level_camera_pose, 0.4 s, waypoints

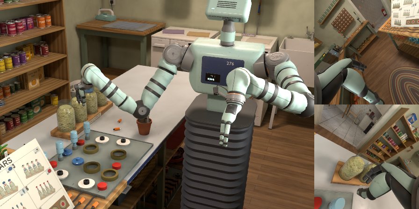R -356 701 1678, 0 100 1, -58 -1 81, 24, tips 13 21 105, 18 57 105, 3 57 105. L 242 579 1107, 0 100 0, 34 0 94, 81, tips 13 10 103, 18 -89 104, 3 -90 105. Base. Camera 901, 1 39 92, 100 -2 0
R411675670500600501442499581024t500500500i500500500m500500500 L561645527500600500534500594081t500500500i500500500m500500500 B500500500

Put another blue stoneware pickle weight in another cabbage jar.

R414686631500600500412500547024t499500500
